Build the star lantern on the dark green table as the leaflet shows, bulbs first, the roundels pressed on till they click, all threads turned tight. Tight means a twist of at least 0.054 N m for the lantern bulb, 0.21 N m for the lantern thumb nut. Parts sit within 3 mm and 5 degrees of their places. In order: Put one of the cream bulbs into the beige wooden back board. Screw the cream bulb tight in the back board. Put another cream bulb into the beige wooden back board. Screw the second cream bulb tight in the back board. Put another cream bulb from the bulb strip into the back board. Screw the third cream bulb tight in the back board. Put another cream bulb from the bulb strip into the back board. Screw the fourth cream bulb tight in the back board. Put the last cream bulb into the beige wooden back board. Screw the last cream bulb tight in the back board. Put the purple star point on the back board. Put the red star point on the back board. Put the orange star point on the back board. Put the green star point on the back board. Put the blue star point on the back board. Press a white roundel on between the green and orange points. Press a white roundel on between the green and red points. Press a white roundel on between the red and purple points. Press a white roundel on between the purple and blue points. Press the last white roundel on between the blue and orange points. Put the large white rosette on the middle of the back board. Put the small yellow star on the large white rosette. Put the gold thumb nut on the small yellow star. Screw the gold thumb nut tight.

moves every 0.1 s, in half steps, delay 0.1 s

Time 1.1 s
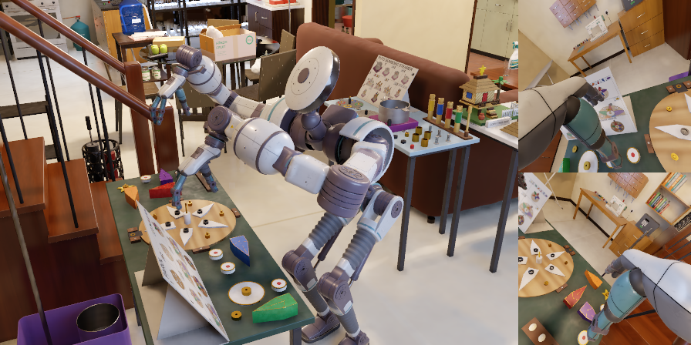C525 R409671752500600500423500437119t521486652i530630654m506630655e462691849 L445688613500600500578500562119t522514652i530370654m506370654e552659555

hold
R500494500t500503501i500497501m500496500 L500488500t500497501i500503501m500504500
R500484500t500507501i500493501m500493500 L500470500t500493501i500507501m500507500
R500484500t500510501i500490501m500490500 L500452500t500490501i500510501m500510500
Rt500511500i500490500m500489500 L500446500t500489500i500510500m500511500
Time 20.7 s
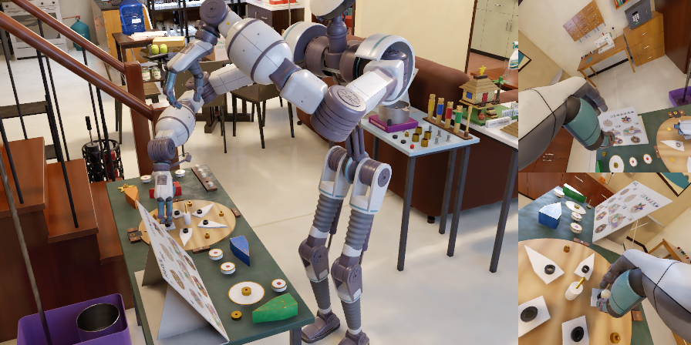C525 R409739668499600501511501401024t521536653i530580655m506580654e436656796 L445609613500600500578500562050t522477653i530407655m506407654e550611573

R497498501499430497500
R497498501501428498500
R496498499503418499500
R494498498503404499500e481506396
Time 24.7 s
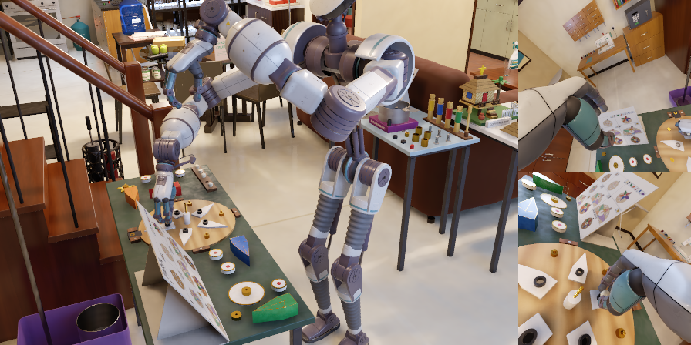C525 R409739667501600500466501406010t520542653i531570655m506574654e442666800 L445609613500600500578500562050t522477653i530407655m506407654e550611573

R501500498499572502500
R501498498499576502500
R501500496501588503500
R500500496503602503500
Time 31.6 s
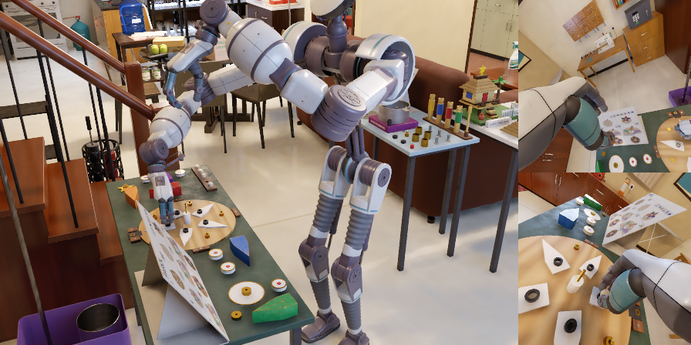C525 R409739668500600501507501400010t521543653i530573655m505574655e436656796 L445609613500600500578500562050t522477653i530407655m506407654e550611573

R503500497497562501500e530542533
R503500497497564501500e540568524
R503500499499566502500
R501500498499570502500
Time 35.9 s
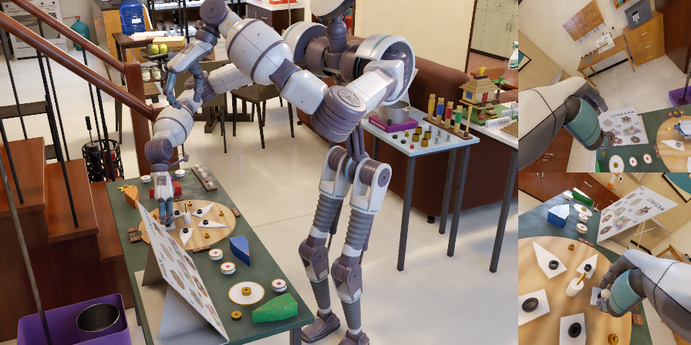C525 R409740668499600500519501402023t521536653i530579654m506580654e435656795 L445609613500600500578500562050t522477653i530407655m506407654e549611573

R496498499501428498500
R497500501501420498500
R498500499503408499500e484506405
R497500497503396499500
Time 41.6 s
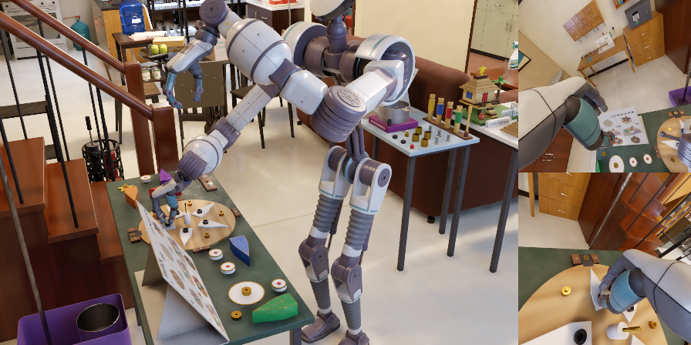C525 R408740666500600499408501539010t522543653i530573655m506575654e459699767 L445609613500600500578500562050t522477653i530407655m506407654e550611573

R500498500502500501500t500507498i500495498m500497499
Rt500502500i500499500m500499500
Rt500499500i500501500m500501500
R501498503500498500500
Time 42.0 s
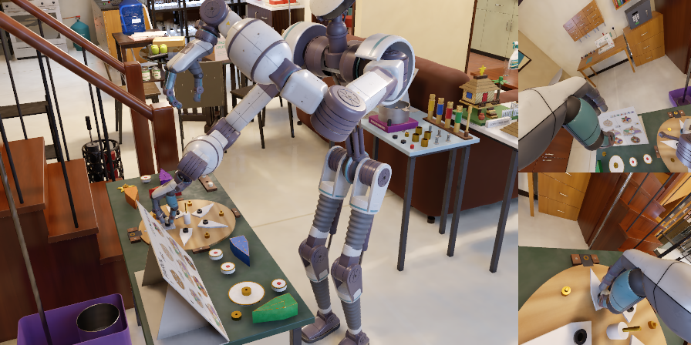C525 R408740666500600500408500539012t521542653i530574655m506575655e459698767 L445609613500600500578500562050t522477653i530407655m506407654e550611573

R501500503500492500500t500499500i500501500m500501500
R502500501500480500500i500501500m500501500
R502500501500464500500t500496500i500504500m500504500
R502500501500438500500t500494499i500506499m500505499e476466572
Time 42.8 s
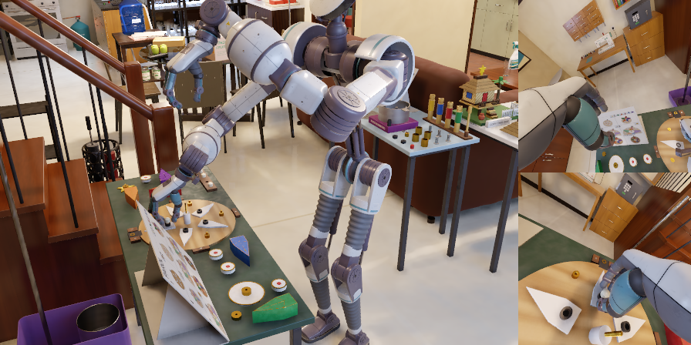C525 R409741667499600502406500466025t521536653i530580655m506581654e451684791 L445609613500600500578500562050t522477653i530407655m506407654e549611573

R502498505496402499500m500499500
R500500504497414497500
R499500502497424497500
R497498501497428497500e468442509
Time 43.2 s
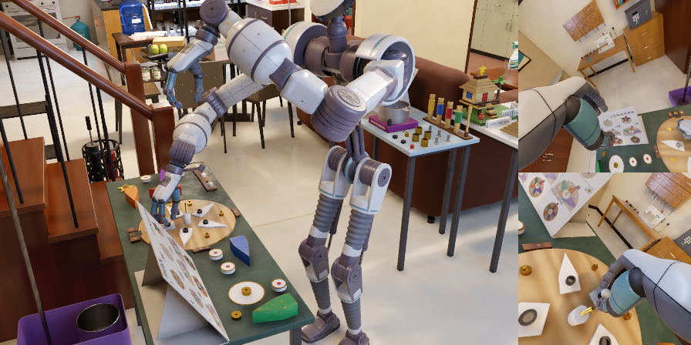C525 R409740668499600502448501414023t522536653i530580655m506580654e445671800 L445609613500600500578500562050t522477653i530407655m506407654e550611573

R499498502497430497500e461432495
R497498503497434497500e459430484
R495498502499438497500
R497500503501438498500
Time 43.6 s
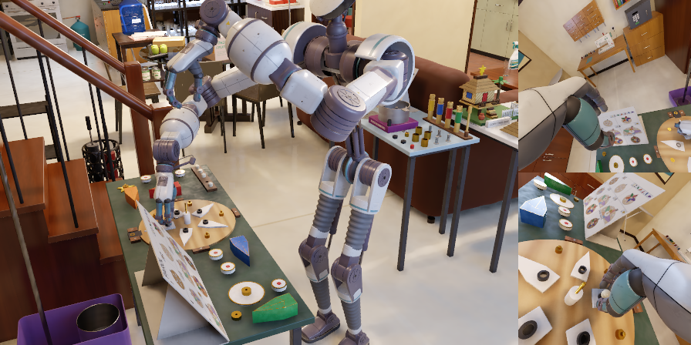C525 R409740668499600501496501400023t522536653i530580655m506580654e437658798 L445609613500600500578500562050t522477653i530407655m506407654e550611573

R499502502501432498500
R496498499499428497500e487508445
R498498499501424498500
R496498499503412499500
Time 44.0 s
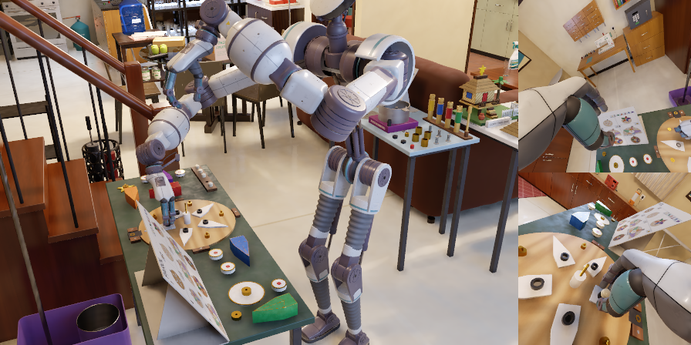C525 R408740669499600500545500411023t522536653i530580655m506580654e435660788 L445609613500600500578500562050t522477653i530407655m506407654e550611573

R497500497503398499500
R497500497503390499500e480496376
R497500497504388500500
R497498497504388501500
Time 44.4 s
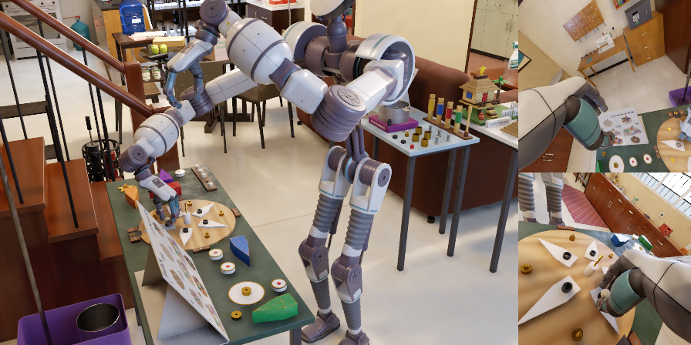C525 R408740669499600498594500466023t522536653i530580655m506580654e432661765 L445609613500600500578500562050t522477653i530407655m506407654e549611573

R498496495506388502500e495478382
R498496495506400502500
R498496495506420502500
R501502498506446500500
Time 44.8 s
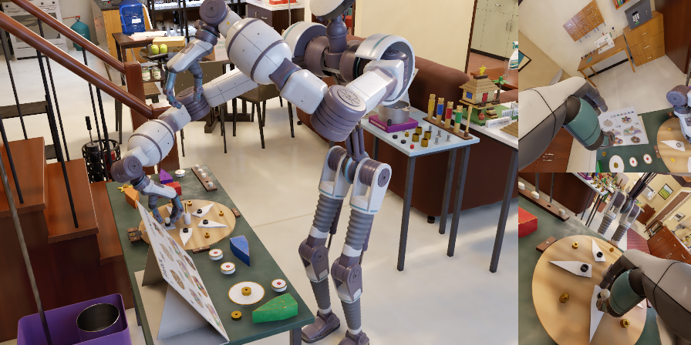C525 R407740668500600498592501540023t522536653i530580655m506580654e431657746 L445609613500600500578500562050t522477653i530407655m506407654e550611573

R501500498504470501500
R501500498502486501500
R500500500502496501500
hold
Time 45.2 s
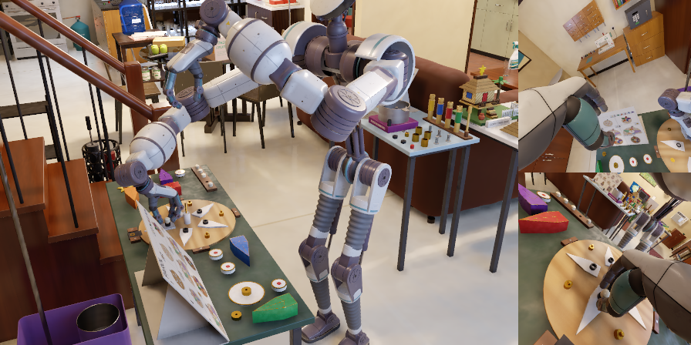C525 R407740668500600499582500558023t522536653i530580655m506580654e432656743 L445609613500600500578500562050t522477653i530407655m506407654e550611573

hold
Rt500502500i500498500m500499500
R500502500500502500500t500505500i500494500m500496500
R500502500500504500500
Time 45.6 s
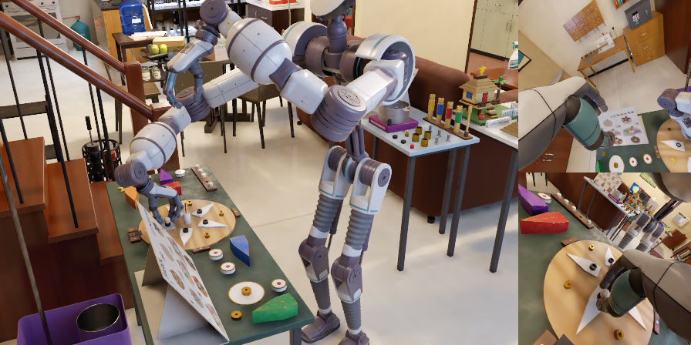C525 R407740668500600500582500557021t522537653i530579655m506579654e432656743 L445609613500600500578500562050t522477653i530407655m506407654e550611573

R499500502500506500500t500505500i500494500m500495500
R499500502500516500500t500505500i500499499m500495500e496498509
R500500500500530500500m500501500
R502500501498552499500t500504498i499495498m500499499
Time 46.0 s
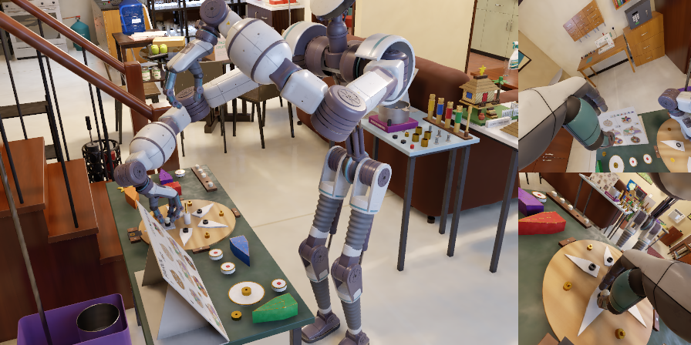C525 R407740668499600500587500549013t522542654i530575655m506575655e431657745 L445609613500600500578500562050t522477653i530407655m506407654e550611573

R501502503498572499500t501510497i499490498m500497498
R502502505498590499500t501515494i499486496m500493497e501516578
R503502503498604499500t502516495
R503502503496610499500t503517494e507512617
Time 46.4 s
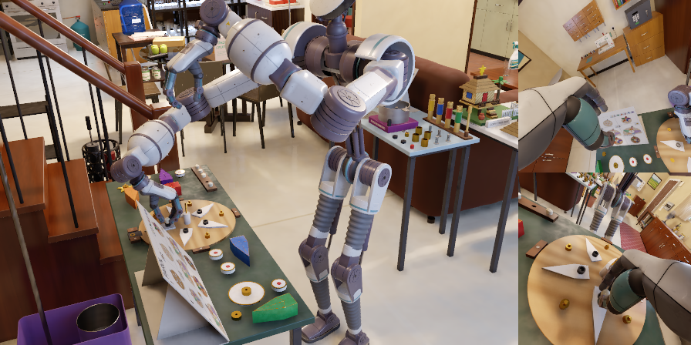C525 R407740668499600501600501494010t521543653i530572655m506575654e432660760 L445609613500600500578500562050t522477653i530407655m506407654e550611573

R503500503496610499500
R504500501496606499500
R504500501496602500500t503516495e517496614
R502500501494590500500
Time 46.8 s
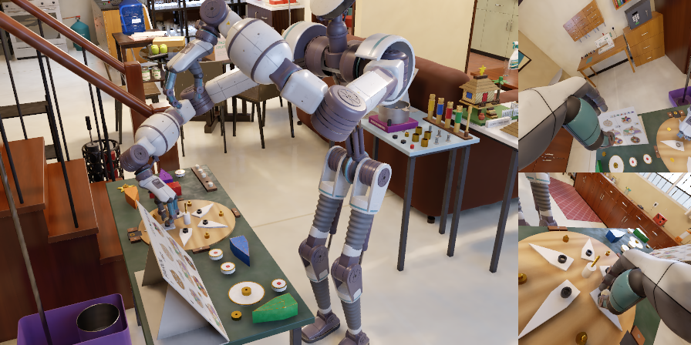C525 R408740668500600502566502425010t521543653i530572654m505575654e434661783 L445609613500600500578500562050t522477653i530407655m506407654e550611573

R502500501494578500500
R502500501496570500500
R503500499497566501500
R503500499497564501500e517508539
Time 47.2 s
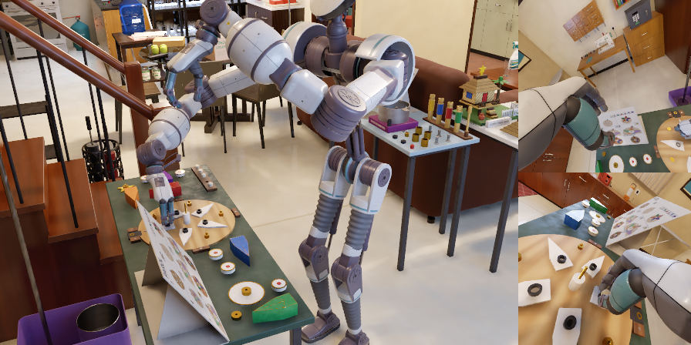C525 R408740668500600501514501401010t521543653i530572654m505575654e437658796 L445609613500600500578500562050t522477653i530407655m506407654e550611573

R503500499497564501500e530538533
R503500499497566501500e544568524
R503500499499570502500e556590511
R501500498499574502500e555588498
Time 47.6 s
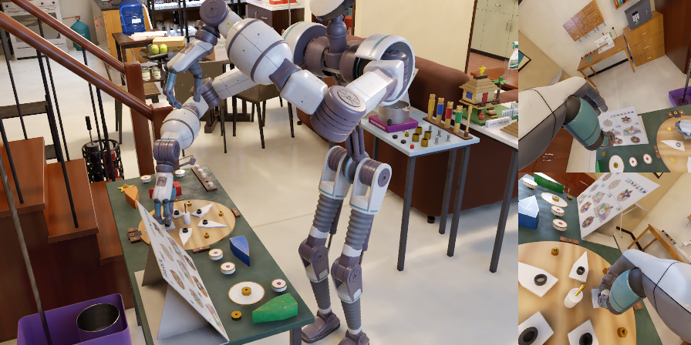C525 R409741668501600500466501406010t521543653i530572654m505575654e445671801 L445609613500600500578500562050t522477653i530407655m506407654e550611573

R501498498499582502500
R499498497501590503500
R498498499501598503500
R496498499503606503500e536578415
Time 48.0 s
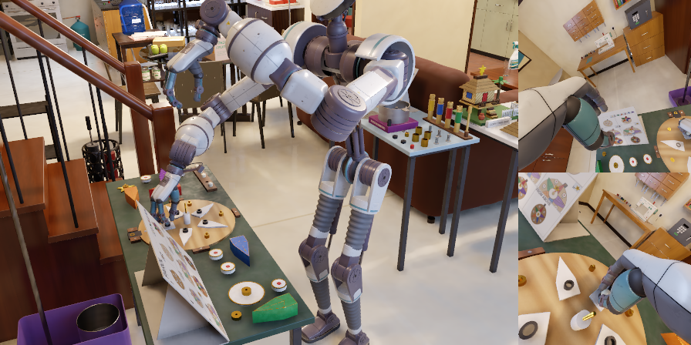C525 R409741667502600499418501443009t520544652i530572654m505576654e454687794 L445609613500600500578500562050t522477653i530407655m506407654e550611573

R496498499503606503500
R496498500504596501500
R497498503504582501500t505514496i499494498m501492497e524542406
R498498506506564502500t504514495m501490496
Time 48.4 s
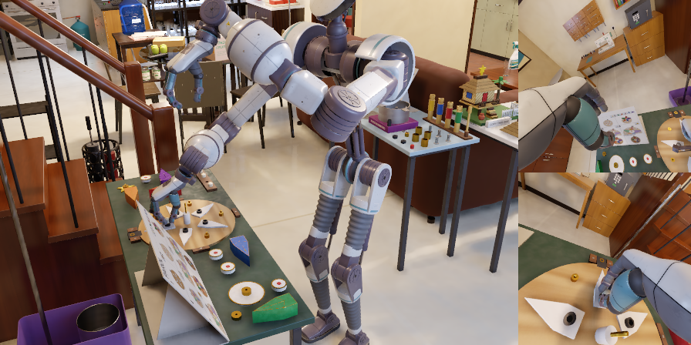C525 R409741665501600498401501512006t521545652i530567653m505578655e461700773 L445609612500600500578500562050t522477653i530407655m506407654e550611573

R499498508506546502500m501489496
R501498509504524500500i500499500
hold
R498498510502502501500
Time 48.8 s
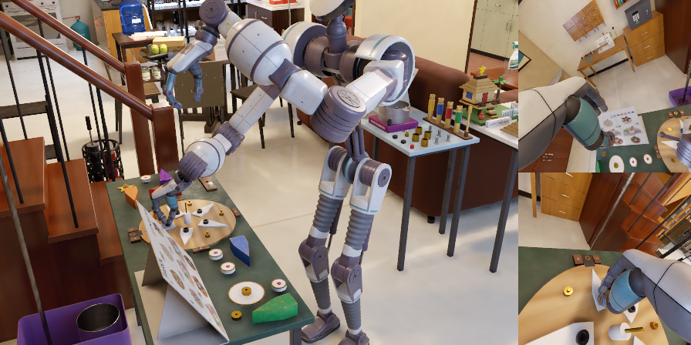C525 R408740665500600499408501539004t523546652i530564652m506577655e463703765 L445609612500600500578500562050t522477653i530407655m506407654e549611573

hold
R501500509
Rt500510497m500492497
Rt500503499m500498499
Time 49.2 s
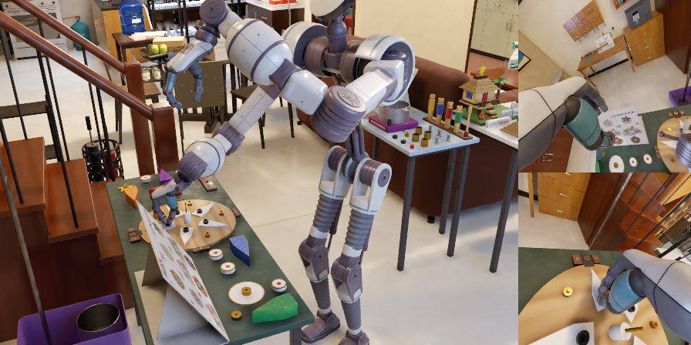C525 R408741665500600499408500539004t523546652i530564652m506577655e463703765 L445609612500600500578500562050t522477653i530407655m506407654e550611573

Rt500499500m500501500
Ri500501500
Rt500499500i500502500m500501500
R499498508i500503500m500501500
R499494508t500497500i500506501m500503500
R501480509t499491500i500515502m500507500
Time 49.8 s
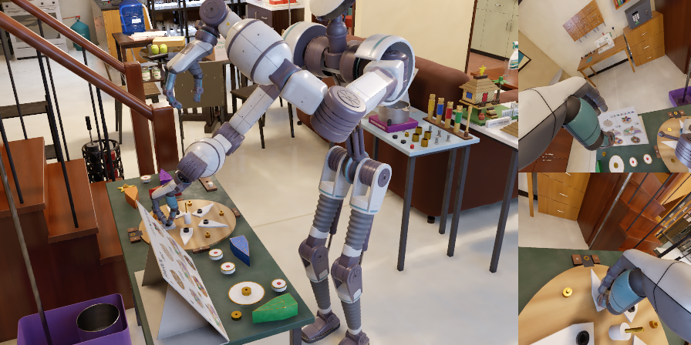C525 R408740666500600499408500539009t524543652i530565652m506580655e463703765 L445609613500600500578500562050t522477653i530407655m506407654e549611573

R502464512502496501500t498485501i500520502m500509500
R507452516500482500500t497484500i499524500m500508499
R511448528500466500500t498492501i499512501m500504500e477470564
R520460553500448500500t499498500i500503501m500501500e477458613
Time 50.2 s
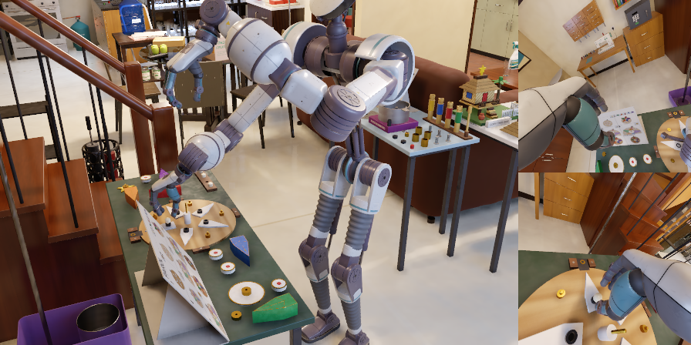C525 R409731670499600500404499528043t521527653i530591654m506589654e460699772 L445609613500600500578500562050t522477653i530407655m506407654e549611573

R530472572501434498500t500502500m500498500
R536486583501424498500i500497500m500498500
R534490582498422499500
R534496578499422497500e499390665
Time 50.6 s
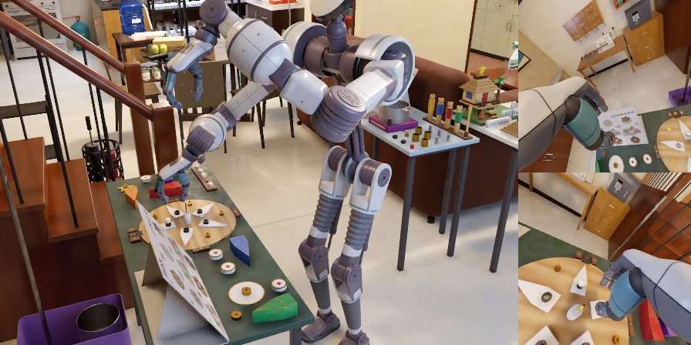C525 R416727686499600501403499476038t521529653i530587655m506587654e458686805 L445609613500600500578500562050t522477653i530407655m506407654e549611573

R535500574499420497500e499372650
R533502573499420497500e500358636
R533506575499420497500
R528502569497424497500
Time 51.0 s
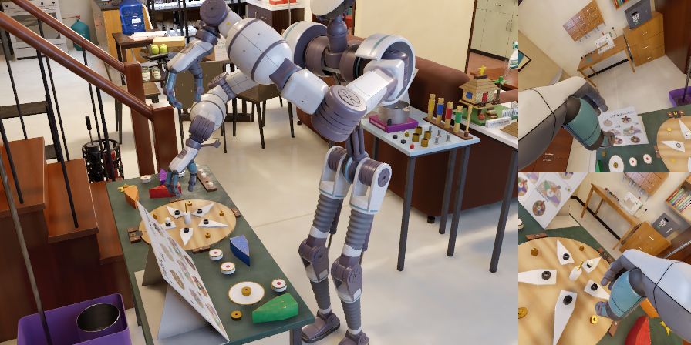C525 R423727701498600502433500426038t521529653i530587655m506587655e458658833 L445609613500600500578500562050t522477653i530407655m506407654e550611573

R528504565498428495500
R524504559497436497500
R518502552499444497500
R518502548499448497500
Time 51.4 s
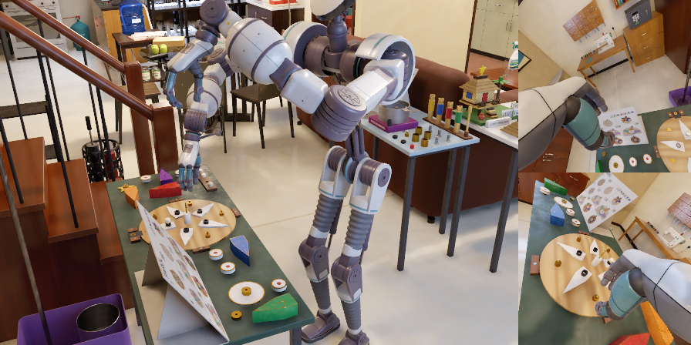C525 R428727714498600501474500403038t521529653i530587655m506587655e458636843 L445609613500600500578500562050t522477653i530407655m506407654e550611573

R518502548499448497500
R517504550499450497500
R518504548501450498500
R519506550501448498500
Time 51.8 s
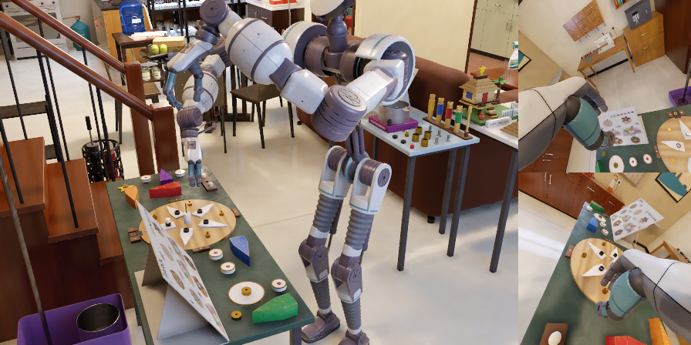C525 R433728724499600500512500401038t521529653i530587655m506587655e459627846 L445609613500600500578500562050t522477653i530407655m506407654e550611573

R523508556501442498500
R524508563501438498500
R527512569501436498500
R528520569501436498500
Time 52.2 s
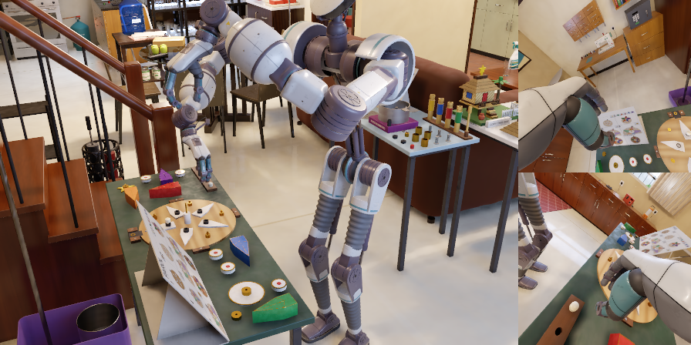C525 R438729737499600500553500415038t521529653i530587655m506587655e460623847 L445609613500600500578500562050t522477653i530407655m506407654e550611573

R525526562501446498500
R518528542503460499500
R508526523503476499500
R502520507
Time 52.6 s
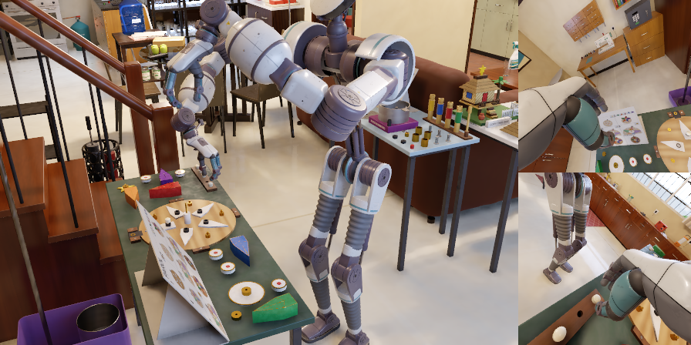C525 R442735746499600499576500436038t521529653i530587655m506587655e460625847 L445609613500600500578500562050t522477653i530407655m506407654e550611573

R500512500
hold
R499502502
hold
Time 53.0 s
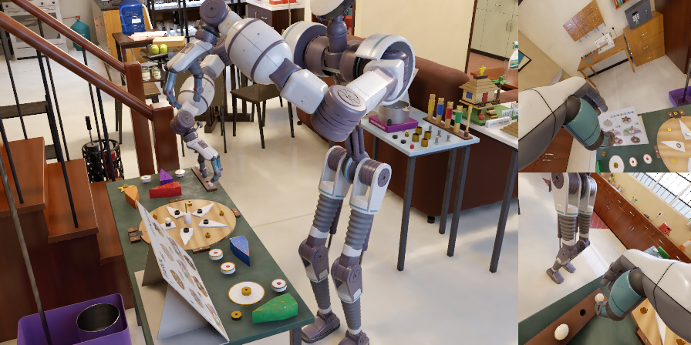C525 R442736747500600500577500436038t521529653i530587655m506587655e460627847 L445609613500600500578500562050t522477653i530407655m506407654e550611573

hold
hold
R498516499t500502500i500496500m500496500
R498532499t500504500i500495500m500495500
R500534500i500495500m500495500
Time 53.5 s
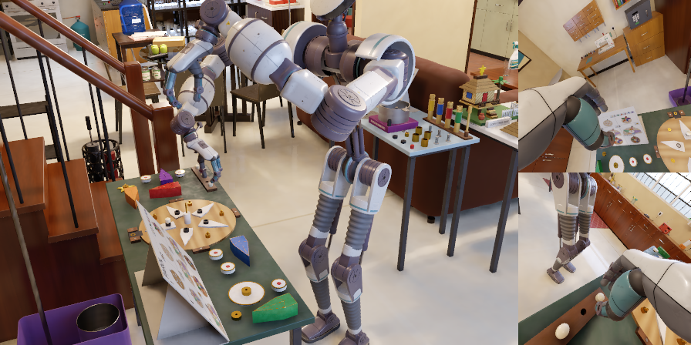C525 R442738747500600500577500436035t521530653i530585655m506585655e460629846 L445609613500600500578500562050t522477653i530407655m506407654e550611573

R500522500t500504500
R500512500t500499500m500499500
R500508500t500505499i500495499m500498499
Rt500501500i500499500m500499500
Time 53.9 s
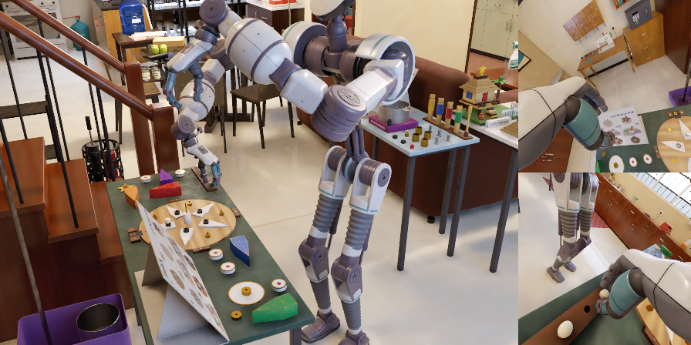C525 R442743747500600500577500436029t521533653i530582655m506582655e459632846 L445609613500600500578500562050t522477653i530407655m506407654e550611574

Rt500504500i500498500m500498500
Rt501508498i500495498m500497499
Rt500499500i500501500m500501500
Rt500498501i500500501m500499501
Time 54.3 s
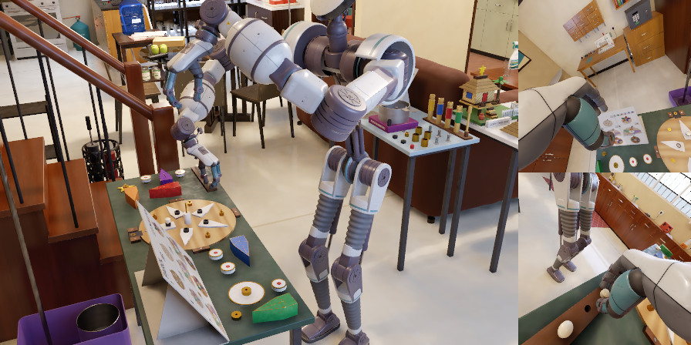C525 R442743747500600500577500436019t522539652i530577653m506579654e459632846 L445609613500600500578500562050t522477653i530407655m506407654e550611573

R503500499500498500500t499499502i500500502m500497501
R503500497i500496500
Rt500505500i500494500m500494500
Rt500507500i500494500m500494500
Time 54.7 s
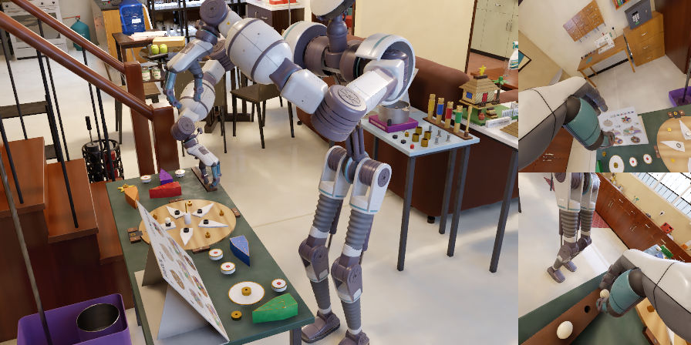C525 R442743746500600500577500437019t521537654i530576655m506576655e459632845 L445609613500600500578500562050t522477653i530407655m506407654e550611574

Ri500495500m500494500
Rt500501499i500498499m500499499
Rt500505498i500496498m500498498
Rt501510497i500494498m500497498
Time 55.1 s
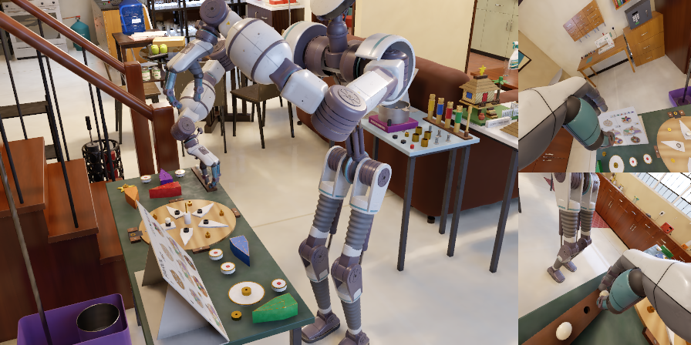C525 R442743746500600500577500437013t522539654i530573655m506573655e459632845 L445609613500600500578500562050t522477653i530407655m506407654e550611573

Rt501511497i500493498
Rt501509498i500495499
R500498500
R500484500
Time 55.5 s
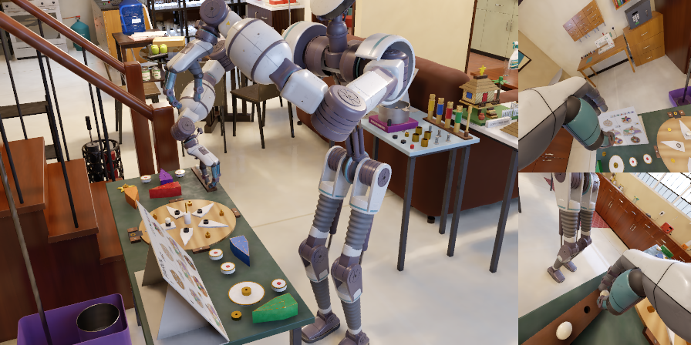C525 R442743746500600500577500437011t522541653i530572655m505573655e459632845 L445609613500600500578500562050t522477653i530407655m506407654e550611573

R499468497
R496452483500492500500
R492442465500480500500e487514484
R487442430500468500500t500508498i499494498e472560457
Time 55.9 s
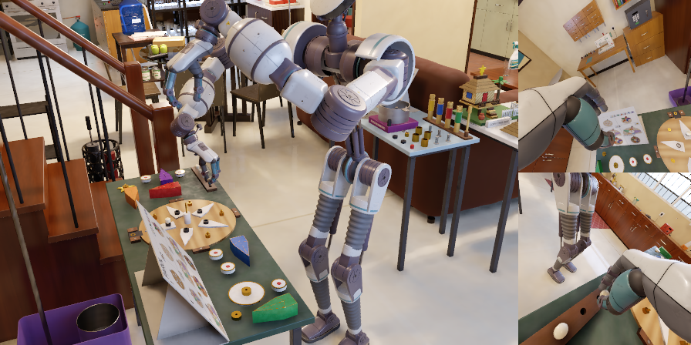C525 R442735744500600500580500440011t522541653i530572655m505573655e458631845 L445609613500600500578500562050t522477653i530407655m506407654e550611573

R482450400502458501500t500509497i499493497m501496498e459606424
R477462383502450501500t500510497e451626390
R475468378502446501500t501511497i500493497m501495498e446618365
R476472376502442501500i500493498e443600344
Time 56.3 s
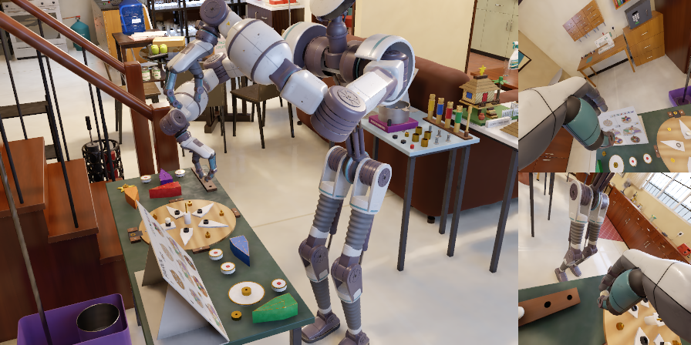C525 R438725724500600499595500469011t521541653i530571654m506573654e449654824 L445609613500600500578500562050t522477653i530407655m506407654e550611574

R479476373502438501500
R477476368501436503500
R478476366503434503500
R480480372503438503500
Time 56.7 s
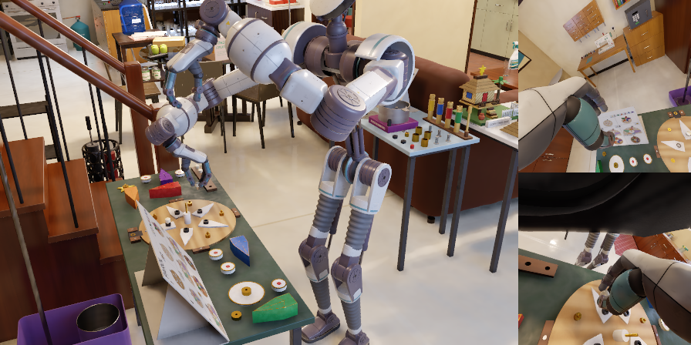C525 R433720697501600499599500514010t522541653i530571655m506573655e439667788 L445609613500600500578500562050t522477653i530407655m506407654e550611573

R480486378503442503500e471494336
R481498385501446503500e468462347
R480514382501446503500e474444350
R481534391501448503500e483444358
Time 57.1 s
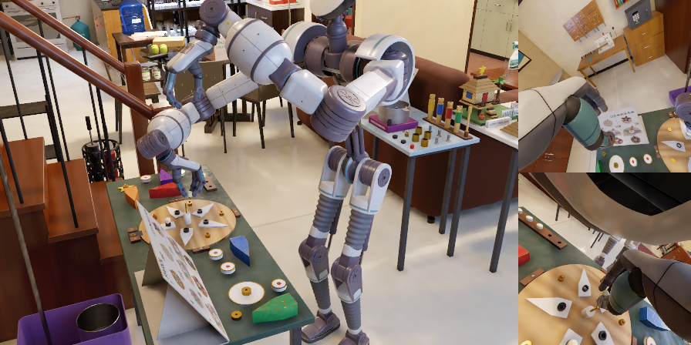C525 R428719672501600500585499553010t522541653i530571655m506573655e432661754 L445609613500600500578500562050t522477653i530407655m506407654e550611573

R486558415501454503500e492448385
R491570447499464504500e496456419
R495558474499476504500e498466452
R498540493499486502500e497476475
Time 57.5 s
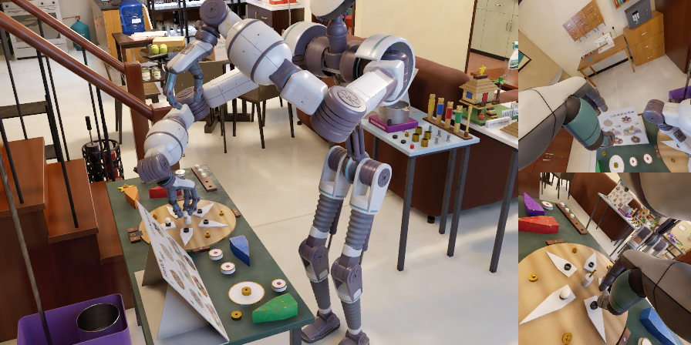C525 R425731656501600501565499576010t522541653i530571655m506573655e432652735 L445609612500600500578500562050t522477653i530407655m506407654e550611573

R502526501497494501500e497484490
R499512502e496486499
R498502499e496484499
Rt501510497i499494498m500496498e497490497
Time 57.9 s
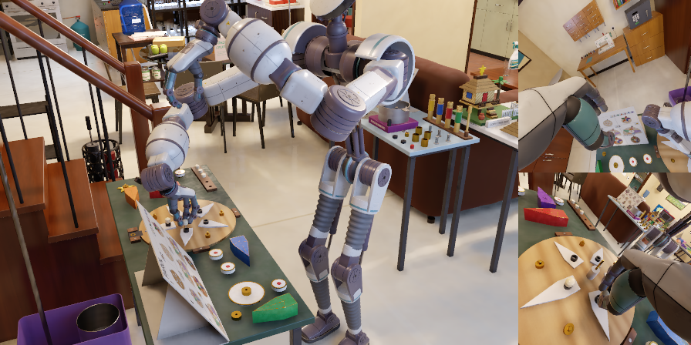C525 R425735656500600500561500579010t522541653i530571655m506573655e431649733 L445608613500600500578500562050t522477653i530407655m506407654e550611574

R500502500t501507498i499495498
hold
Rt501508498m500497499
hold
